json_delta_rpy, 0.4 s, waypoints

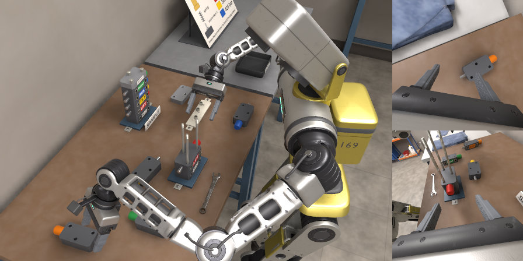R 348 -180 971, 28 80 -54, 94 -33 0, 79. L 596 314 968, 35 24 -91, 58 -82 0, 79. Base. Camera 286 821 1856, 5 -72 -69, -100 -8 0

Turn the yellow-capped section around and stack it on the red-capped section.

{"right": {"position": {"x": -0.1, "y": 0.0, "z": -0.1}}, "left": {"position": {"x": -19.7, "y": -160.0, "z": -10.8}, "rotation": {"roll": -9.1, "pitch": 12.3, "yaw": 15.3}}, "base": {"forward": -0.2, "left": 0.0, "turn_left": 0.0}}
